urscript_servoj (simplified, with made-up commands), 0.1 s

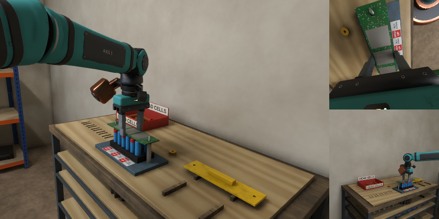R joints 8 -10 110 0 80 -60, 542 -71 101, 0 0 -100, -79 62 0, 55. Base. Camera -169 -297 377, 95 16 -26, 18 -98 5
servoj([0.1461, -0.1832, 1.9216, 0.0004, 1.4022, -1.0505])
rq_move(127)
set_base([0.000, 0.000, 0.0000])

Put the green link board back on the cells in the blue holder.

servoj([0.1455, -0.1826, 1.9283, 0.0005, 1.3951, -1.0498])
rq_move(141)
set_base([0.000, 0.000, 0.0001])
